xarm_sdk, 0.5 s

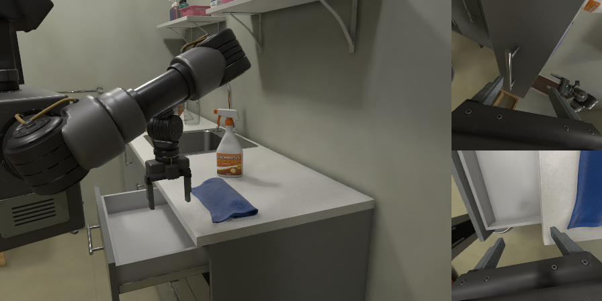R 398 -39 993, 0 0 -100, 98 -18 0, 94. L 237 323 862, 55 -81 -21, 25 -7 96, 94. Base. Camera -55 -882 1392, 59 76 -26, 79 -62 -2
right.set_servo_cartesian([398.4, -39.5, 993.3, 179.7, 0.0, 79.8])
right.set_gripper_position(724)
left.set_servo_cartesian([236.8, 323.0, 861.7, 102.2, 9.5, 36.6])
left.set_gripper_position(724)
base.move(0.0, 0.0, 0.0)

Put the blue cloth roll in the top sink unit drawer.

right.set_servo_cartesian([398.4, -40.0, 993.2, 179.7, 0.0, 79.8])
left.set_servo_cartesian([270.4, 296.9, 966.8, 99.4, -4.6, 12.9])
base.move(0.1, 0.0, 0.0)
